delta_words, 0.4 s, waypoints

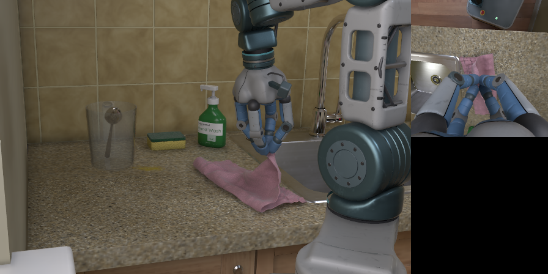R 127 313 1036, 14 99 9, -90 9 42, 4, tips 0 -13 158, 10 0 159, 0 10 159, -13 0 159. Camera 1355, 1 28 96, 100 -3 0

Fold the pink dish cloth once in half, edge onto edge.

R left 46 up 2 near 27 tipnear 4 ccw 17 tipleft 3 close 4t500508496i487500492m500486492r514500493
